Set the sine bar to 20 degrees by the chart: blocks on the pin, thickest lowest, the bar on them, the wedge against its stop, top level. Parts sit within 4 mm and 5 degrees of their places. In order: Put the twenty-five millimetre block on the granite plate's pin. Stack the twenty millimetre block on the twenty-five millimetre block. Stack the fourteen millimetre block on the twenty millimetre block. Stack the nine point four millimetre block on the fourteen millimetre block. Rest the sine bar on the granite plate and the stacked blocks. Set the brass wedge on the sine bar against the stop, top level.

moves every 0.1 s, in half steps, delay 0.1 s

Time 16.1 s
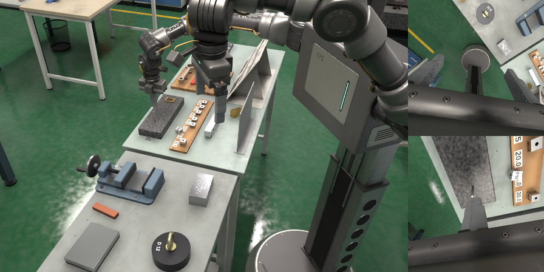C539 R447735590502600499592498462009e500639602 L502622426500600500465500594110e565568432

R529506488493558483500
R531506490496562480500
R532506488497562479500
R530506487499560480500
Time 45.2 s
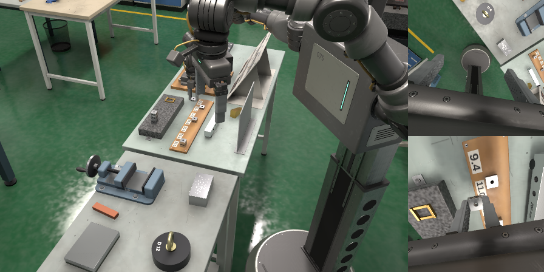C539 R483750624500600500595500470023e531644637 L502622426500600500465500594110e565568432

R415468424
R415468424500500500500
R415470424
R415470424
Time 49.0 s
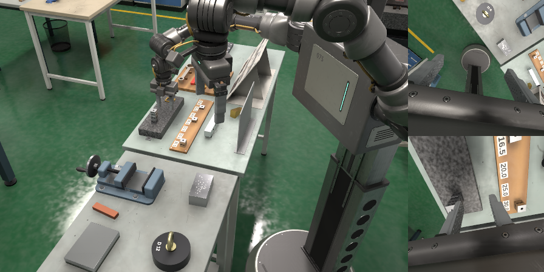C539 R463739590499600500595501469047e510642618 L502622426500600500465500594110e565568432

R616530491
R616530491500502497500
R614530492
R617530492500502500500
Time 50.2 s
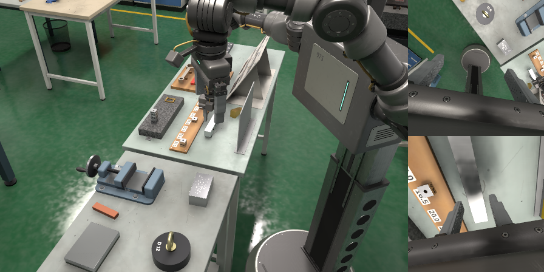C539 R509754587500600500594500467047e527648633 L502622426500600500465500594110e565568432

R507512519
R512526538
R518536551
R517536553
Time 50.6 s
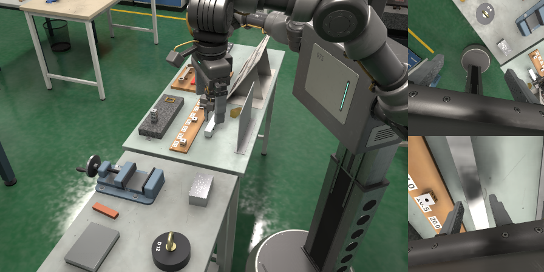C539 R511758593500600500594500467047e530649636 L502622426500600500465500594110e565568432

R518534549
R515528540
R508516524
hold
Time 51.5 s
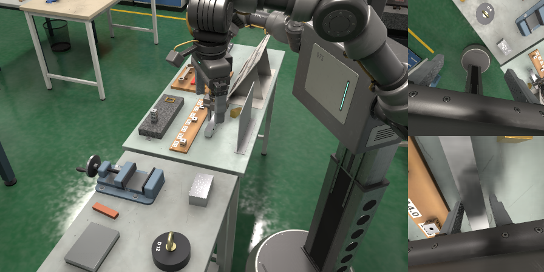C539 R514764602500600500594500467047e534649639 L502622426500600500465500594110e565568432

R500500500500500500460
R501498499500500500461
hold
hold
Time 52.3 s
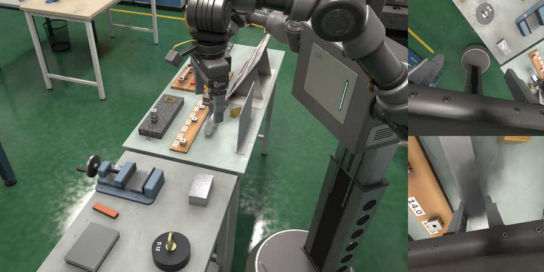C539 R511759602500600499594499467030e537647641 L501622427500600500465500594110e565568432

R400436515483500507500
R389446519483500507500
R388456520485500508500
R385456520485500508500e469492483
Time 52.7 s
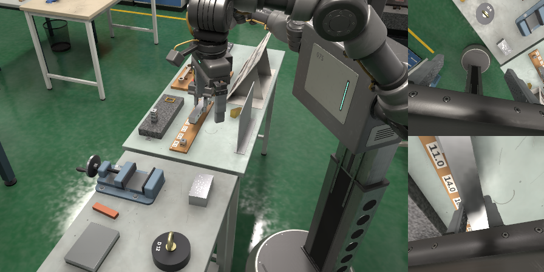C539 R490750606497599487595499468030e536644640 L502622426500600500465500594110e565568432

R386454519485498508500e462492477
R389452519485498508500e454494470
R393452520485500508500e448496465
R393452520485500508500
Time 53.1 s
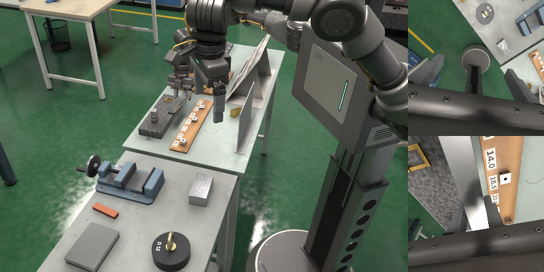C539 R467743610493597475595499469030e527644634 L502622426500600500465500594110e565568432

R405462517486500506500
R430484512490500505500
R464498508
R489496503499500501500
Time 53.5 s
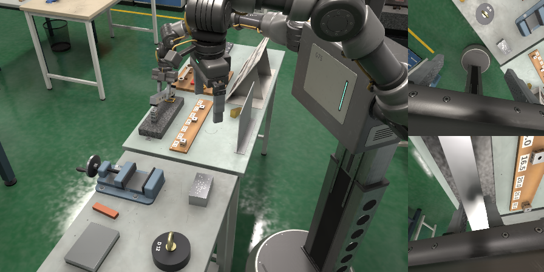C539 R451741613490594467595499469030e516646624 L501623426500600500465500594110e565568432

hold
hold
hold
hold
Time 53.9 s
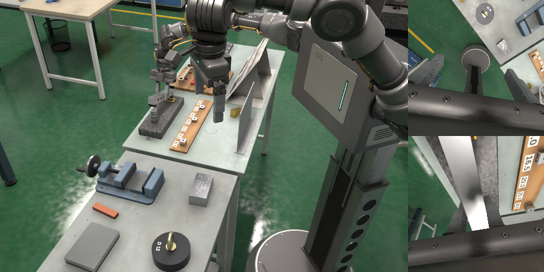C539 R451741613490594467595500469030e515646623 L502622426500600500465500594110e565568432

hold
hold
R505484497
hold
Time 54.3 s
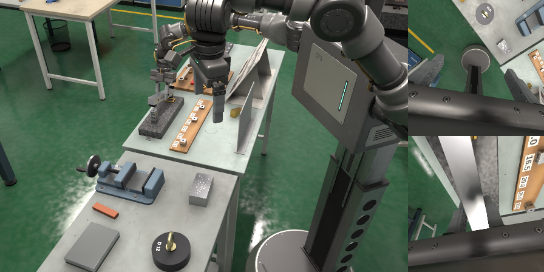C539 R451741613490594467595499469030e516646623 L501623426500600500465500594110e565568432

hold
hold
hold
R504500498
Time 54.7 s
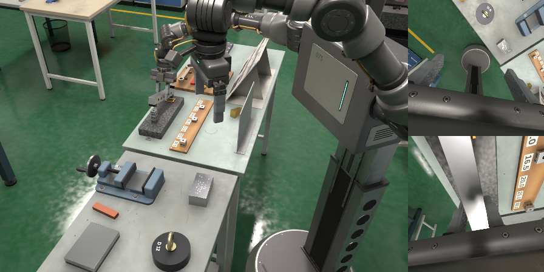C539 R451740613490594467595499469030e516646624 L502622426500600500465500594110e565568432

R504512498499500501500
R507516498
R504508498
R506498500
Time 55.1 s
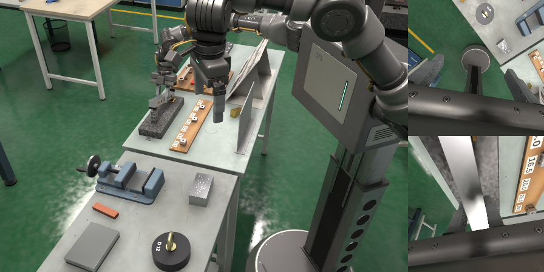C539 R452746613490594467595499469030e515649623 L501622426500600500465500594110e565568432

R503490500
hold
hold
hold
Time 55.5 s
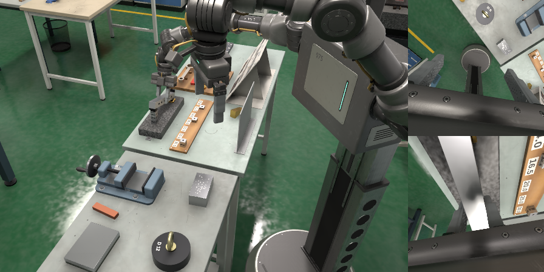C539 R452746613490594467595500469030e515649622 L502622426500600500465500594110e565568432

R504498498499500501517
hold
hold
hold
R500488500
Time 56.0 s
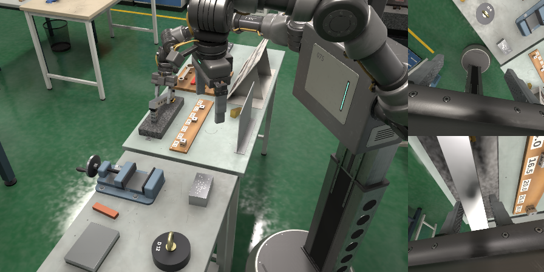C539 R452745612489594467595500469047e515649623 L502622426500600500465500594110e565568432

R500462500
R503432500
R507406498
R528408501504502498500
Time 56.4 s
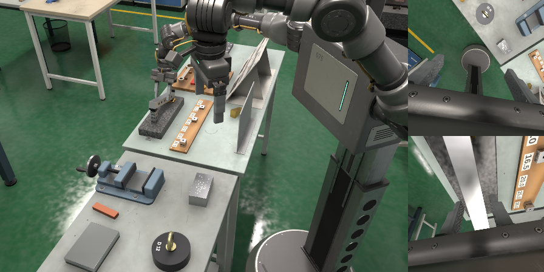C539 R452736613489594467595500469047e518643627 L502623426500600500465500594110e565568432

R560434505507506495500
R587474508509508492500
R600510509509510492500
R604530510509510492500
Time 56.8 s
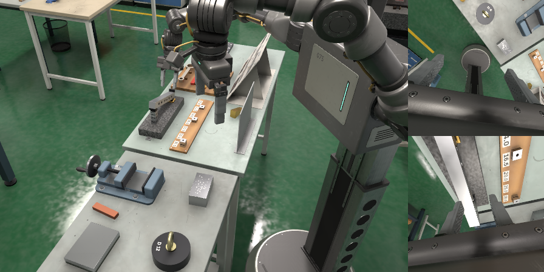C539 R465725614490596472594499465047e532639638 L502622426500600500465500594110e565568432

R605536508509510492500
R605536508509510492500
R605534508509510492500
R607536510509510492500
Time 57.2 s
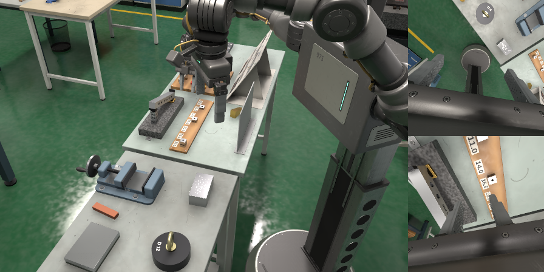C539 R486733616493598480591498458047e547640646 L502622426500600500465500594110e565568432

R605536508511510494500
R605536508511510494500
R605536508511510494500e560504517
R604534510510510495500
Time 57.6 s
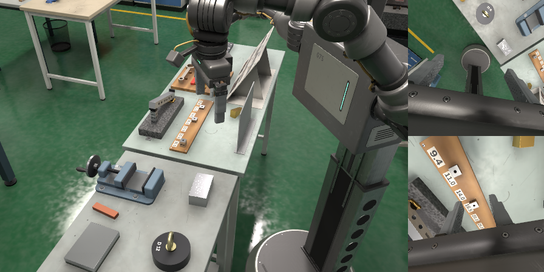C539 R508740618496599488588498452047e559640651 L502622426500600500465500594110e565568433

R605534508510510495500
R607534510511512494500
R607536510512512495500e544496507
R590536508511508497500e530498505
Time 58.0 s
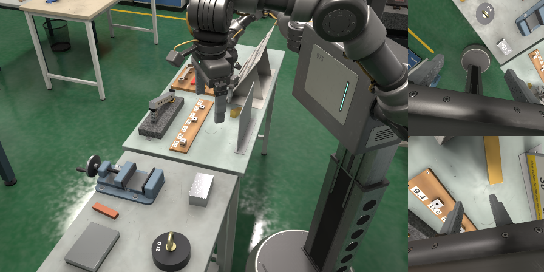C539 R529747620499600496583499445047e569639653 L502622426500600500465500594110e565568433

R560536505507506498500e501494501
R533530502e483492495
Re489496498
hold
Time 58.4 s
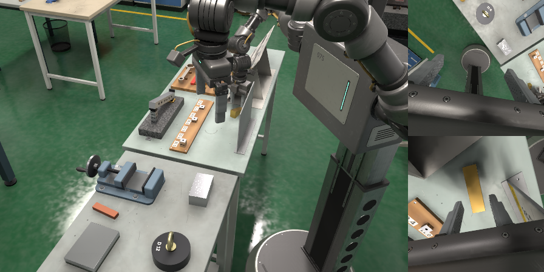C539 R540754621500600500581500442047e568638653 L502622426500600500465500594110e565568432

hold
hold
hold
R500500500
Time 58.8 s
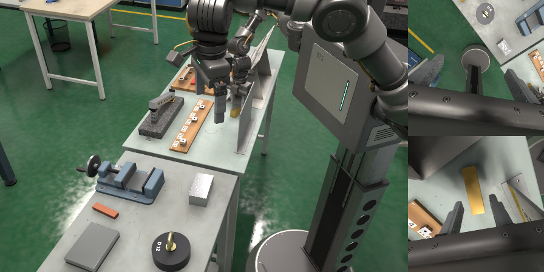C539 R540754621500600500581500442047e568638653 L502622426500600500465500594110e565568432

R499510501
R496526502e468504493
R496538502e450504490
R499544501e445508486
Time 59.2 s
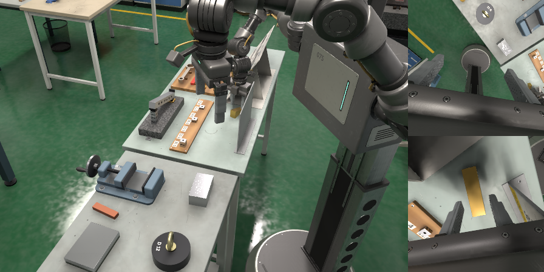C539 R540757621500600500581500442047e563639652 L502622426500600500465500594110e565568432

R500542500e450512487
R500538500
R501526499
R501512499
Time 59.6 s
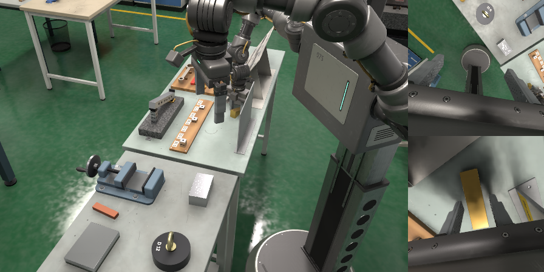C539 R540766622500600500581500442047e554641649 L502622426500600500465500594110e565568432

hold
hold
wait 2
R499500501
R499502501
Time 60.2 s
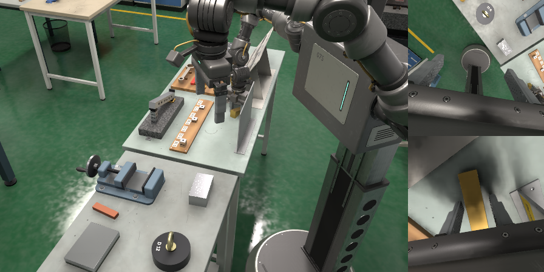C539 R540767621500600500581500442047e554642649 L502622426500600500465500594110e565568432

R499502501
hold
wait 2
R500498500500500500460
R500500500500500500460
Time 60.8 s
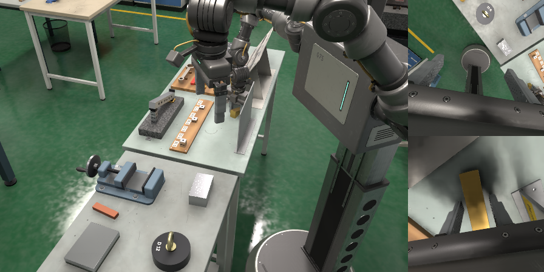C539 R539767622500600500581500442047e554642649 L502622426500600500465500594110e565568432

R500500500500500500460
R501500499500500500467
hold
hold
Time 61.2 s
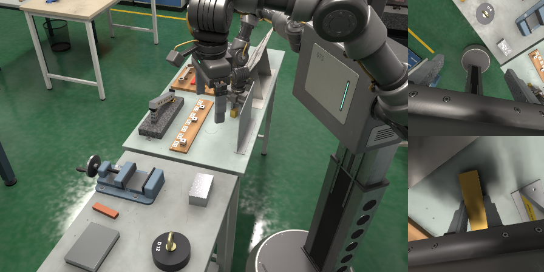C539 R540767622500600500581500442028e554642649 L502622426500600500465500594110e565568432

R499484499500502500500
R496456499500504500500e528476511
R482444502497518500500
R461454505496540502500
R441468506493558502500
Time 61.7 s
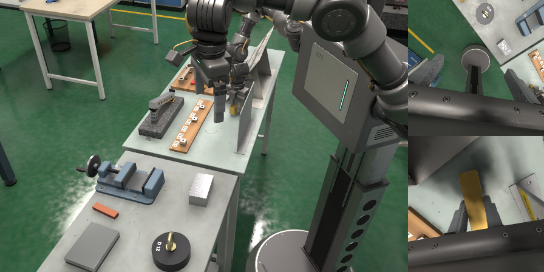C539 R537760622500600499576499435028e559637651 L502622426500600500465500594110e565567431

R435474506492564500500
R434478508493564499500
R434480508493564499500
R435478506491564498500
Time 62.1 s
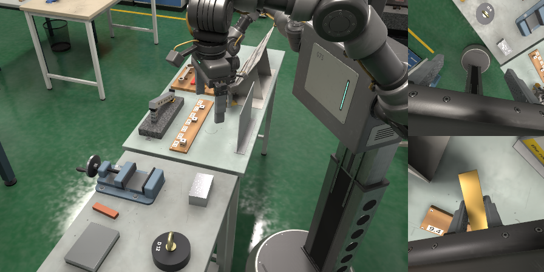C539 R524755624499600494540495409028e557638650 L502622426500600500465500594110e565567431

R438478506491562498500
R438478506491562498500
R437478508491564498500
R434478508490564496500
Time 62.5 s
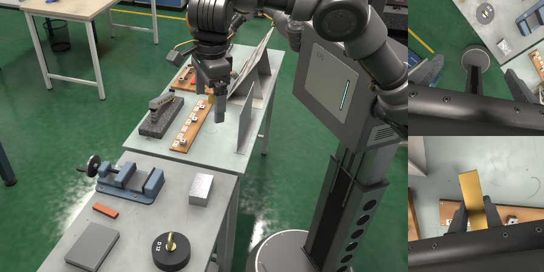C539 R511751625496599489497488401028e554639649 L502622426500600500465500594110e565567431

R437480508490562493500
R435478506490562493500
R438478506491562492500
R437476508490562491500
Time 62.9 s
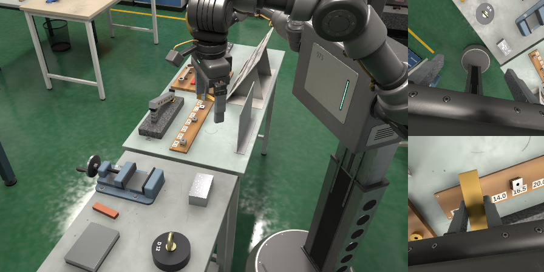C539 R498748627495598483454483413028e548640647 L502622426500600500465500594110e565567431

R438478506490562491500
R437478508490562491500
R435478506488562489500
R437478508488562489500
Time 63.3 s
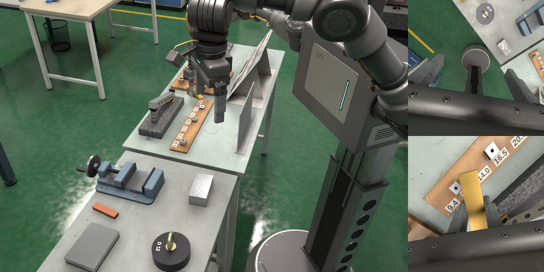C539 R485744628493597478420482443028e541642643 L502622426500600500465500594110e565567431

R435476506488562489500
R437476508488562486500
R435476506486560485500
R438478506486560485500
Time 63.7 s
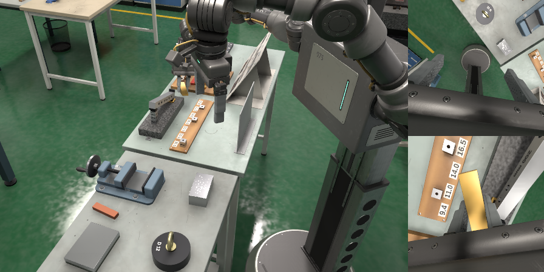C539 R471740630491596473402487485028e531645637 L502622426500600500465500594110e565567431

R438478506488560484500
R446488506489552485500e435516444
R459502504492538491500e448518450
R478508504497522495500e468514466
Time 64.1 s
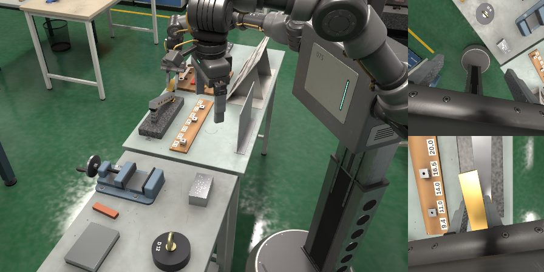C539 R459738631490594468403498524028e519649626 L502622426500600500465500594110e565568432

Re485506484
R500498500
hold
hold
